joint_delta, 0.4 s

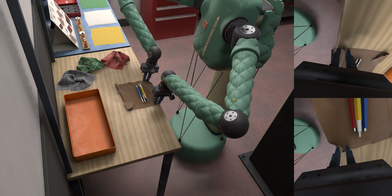R joints 98 25 -127 131 -120 65 24, 522 -25 868, 21 0 -98, 98 1 21, 18. L joints 80 58 -110 138 52 -70 -2, 518 190 869, 21 -9 -97, 98 0 21, 18. Torso joints 732. Base. Camera 966 1176 2011, -25 -65 -72, -95 31 5

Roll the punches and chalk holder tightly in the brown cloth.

R498500500504492503507491 L500497500501502495502482 B500500500
